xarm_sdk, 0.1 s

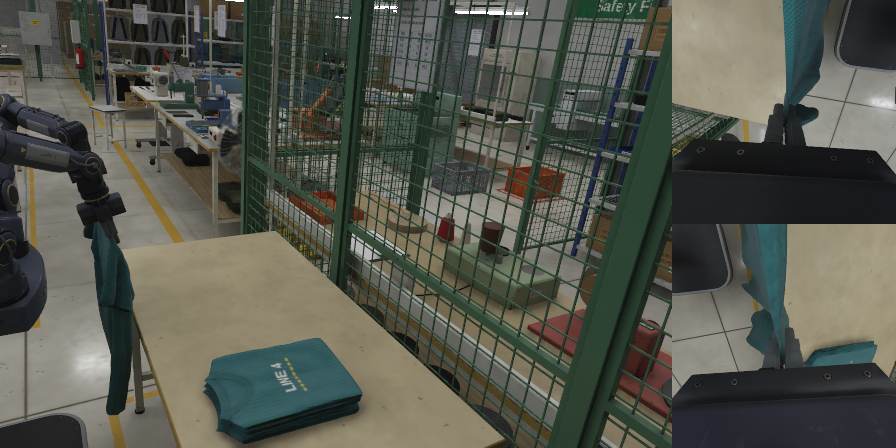R 358 -201 318, 26 0 -97, 97 0 26, 3. L 355 197 317, 26 0 -97, -97 0 -26, 3. Base. Camera 222 -1622 904, 48 81 -35, 87 -48 8
right.set_servo_cartesian([357.8, -201.1, 317.7, 164.9, 0.1, 90.3])
right.set_gripper_position(20)
left.set_servo_cartesian([355.5, 196.7, 316.6, -165.1, 0.2, -89.8])
left.set_gripper_position(20)
base.move(0.0, 0.0, 0.0)

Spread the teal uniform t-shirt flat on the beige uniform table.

right.set_servo_cartesian([362.3, -201.2, 278.2, 167.6, 0.1, 90.2])
right.set_gripper_position(14)
left.set_servo_cartesian([360.4, 197.2, 277.1, -167.8, -0.1, -89.8])
left.set_gripper_position(15)
base.move(0.0, 0.1, 0.0)
